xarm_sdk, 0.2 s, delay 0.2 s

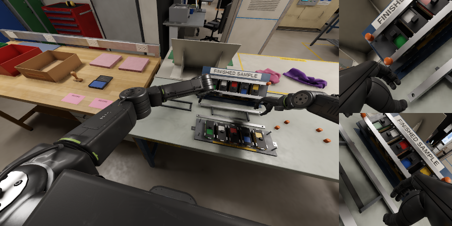R 612 -368 950, -1 1 -100, 94 34 0, 32, tips 12 17 105, 20 61 105, 5 63 106, -8 34 56, -18 33 50. L 644 -52 938, 0 0 -100, -100 -2 0, 28, tips 12 -19 104, 20 -60 105, 6 -59 106, -8 -34 56, -18 -33 50. Base. Camera 128 15 1426, 60 14 -79, 22 -97 0
right.set_servo_cartesian([612.0, -368.4, 949.6, -179.7, -0.6, 110.2])
right.set_gripper_position(337)
right.move_thumb(12.5, 17.2, 104.7)
right.move_index(19.9, 61.0, 105.4)
right.move_middle(5.4, 62.5, 105.6)
right.move_ring(-7.9, 33.7, 55.7)
right.move_little(-18.1, 33.2, 50.0)
left.set_servo_cartesian([643.6, -52.4, 938.3, 180.0, 0.1, -88.6])
left.set_gripper_position(299)
left.move_thumb(12.5, -18.8, 104.4)
left.move_index(19.9, -60.0, 105.3)
left.move_middle(5.5, -59.4, 105.6)
left.move_ring(-8.2, -33.7, 55.8)
left.move_little(-17.5, -33.2, 50.1)
base.move(0.0, 0.0, 0.0)

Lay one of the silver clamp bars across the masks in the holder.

right.set_servo_cartesian([652.9, -421.2, 937.3, -180.3, -0.1, 91.9])
right.set_gripper_position(276)
right.move_thumb(12.5, 21.5, 104.2)
right.move_index(19.9, 58.5, 104.9)
right.move_middle(5.4, 58.4, 105.0)
right.move_ring(-7.9, 33.7, 55.8)
right.move_little(-18.1, 32.2, 50.0)
left.set_servo_cartesian([643.5, -52.6, 938.1, 180.0, 0.1, -88.6])
left.set_gripper_position(301)
left.move_thumb(12.4, -19.3, 104.5)
left.move_index(19.9, -60.2, 105.3)
left.move_ring(-8.2, -33.0, 55.3)
left.move_little(-18.1, -33.2, 49.8)
base.move(0.1, -0.1, 0.0)
